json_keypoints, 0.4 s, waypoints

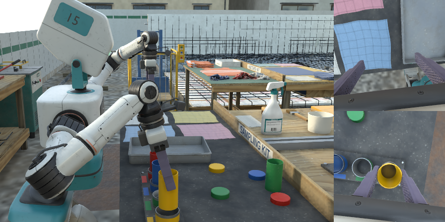R 345 -428 133, 26 0 -97, 0 -100 0, 53. L 348 293 228, 0 0 -100, 0 -100 0, 128. Base. Camera 232 -1326 558, 12 96 -24, 99 -12 0
{"right": {"points": [314.7, -428.2, 249.0, 345.3, -391.6, 133.0, 345.6, -464.6, 133.0]}, "left": {"points": [347.5, 292.7, 348.2, 347.6, 218.6, 228.3, 347.4, 366.6, 228.1]}, "base": [0.0, 0.0, 0.000]}

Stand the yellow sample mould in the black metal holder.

{"right": {"points": [314.7, -429.9, 245.0, 345.0, -394.9, 128.9, 345.3, -464.8, 128.9]}, "left": {"points": [347.6, 292.8, 348.1, 347.7, 218.7, 228.2, 347.5, 366.7, 228.1]}}
